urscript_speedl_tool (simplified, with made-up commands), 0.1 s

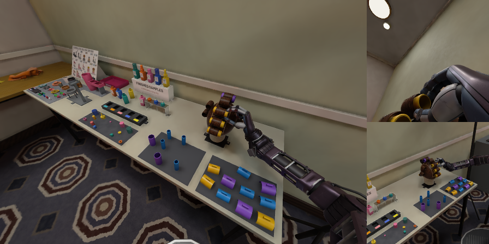R 183 340 426, -85 0 53, 18 -94 29, 21, tips 13 20 105, 20 54 105, 5 54 104, -9 36 47, -18 36 43. Base. Head 0 42. Camera 1338, 0 67 74, 100 0 0

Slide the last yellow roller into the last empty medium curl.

speedl(in_tool([0.003, -0.003, 0.002, 0.00, 0.00, 0.00]), a=5)
rq_move(174)
set_thumb([-0.001, -0.027, 0.002])
set_index([-0.001, 0.025, -0.003])
set_middle([0.000, 0.025, -0.004])
set_ring([0.000, 0.000, 0.000])
set_little([0.000, 0.000, 0.000])
set_base([0.000, 0.000, 0.00])
set_head([0.00, 0.00])
